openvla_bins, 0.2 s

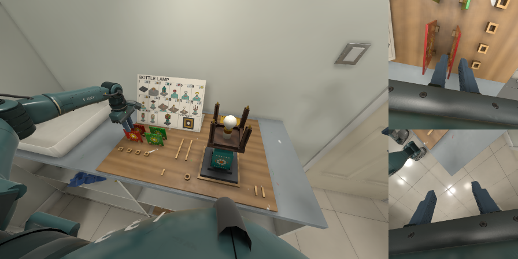R 425 22 272, -1 73 68, 64 -52 56, 63. L -335 -8 672, 1 73 68, -21 67 -72, 20. Base. Head 12 43. Camera 566, 0 -73 -68

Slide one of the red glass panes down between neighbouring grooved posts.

128 128 128 128 128 128 145 128 140 139 128 128 128 47 128 128 128 128 128
